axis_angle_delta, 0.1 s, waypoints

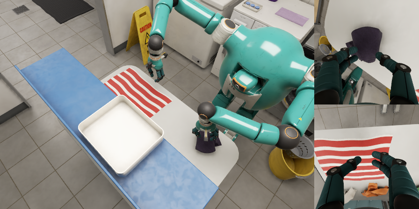R 393 -395 973, 0 0 -100, 1 100 0, 24, tips 0 -21 145, 12 20 147, -12 20 147. L 452 17 908, -12 17 -98, 54 -82 -21, 42, tips 0 30 145, 12 -29 147, -12 -28 146. Base. Camera 929 112 1809, -41 -37 -83, -69 72 2

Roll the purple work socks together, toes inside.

right position: 0.0 0.0 0.0; rotation: 0.01 -0.11 -0.99 0.3; gripper: 2.5; thumb: 0.0 0.0 0.0; index: 0.0 0.1 0.0; middle: 0.0 0.0 0.0
left position: 1.1 -1.5 -1.1; rotation: 0.84 0.54 -0.07 10.7; thumb: 0.0 0.0 0.0; index: 0.0 0.0 0.0; middle: 0.0 0.0 0.0
base: 0.0 0.0 0.0
